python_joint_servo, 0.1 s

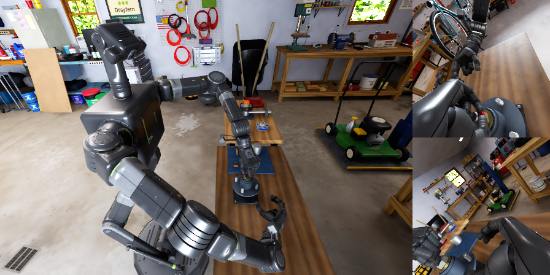R joints 74 32 -132 50 -137 -64 -54, 527 -135 121, -34 92 -17, 94 35 0, 55, tips 15 12 125, 23 82 126, 7 82 125, -10 40 66, -21 40 59. L joints 91 26 -113 95 86 -30 6, 459 -7 132, -2 0 -100, -41 91 1, 0, tips 18 -35 106, 19 -55 108, 6 -44 65, -10 -43 57, -22 -41 52. Torso joints 375. Base. Camera 349 -615 776, -8 81 -57, 100 7 -4
right.servo_j([1.285, 0.551, -2.296, 0.868, -2.396, -1.121, -0.951])
right.gripper.move(0.055)
right.move_thumb(0.015, 0.012, 0.125)
right.move_index(0.023, 0.082, 0.126)
right.move_middle(0.007, 0.082, 0.125)
right.move_ring(-0.010, 0.040, 0.066)
right.move_little(-0.021, 0.040, 0.059)
left.servo_j([1.591, 0.451, -1.980, 1.661, 1.496, -0.528, 0.108])
left.gripper.move(0.000)
left.move_thumb(0.018, -0.035, 0.106)
left.move_index(0.019, -0.055, 0.108)
left.move_middle(0.006, -0.044, 0.065)
left.move_ring(-0.010, -0.043, 0.057)
left.move_little(-0.022, -0.041, 0.052)
torso.move(0.375)
base.move(0.000, 0.000, 0.000)

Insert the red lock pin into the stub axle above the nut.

right.move_middle(0.007, 0.083, 0.125)
left.servo_j([1.591, 0.452, -1.979, 1.658, 1.500, -0.529, 0.103])
left.gripper.move(0.001)
base.move(0.000, 0.000, -0.001)
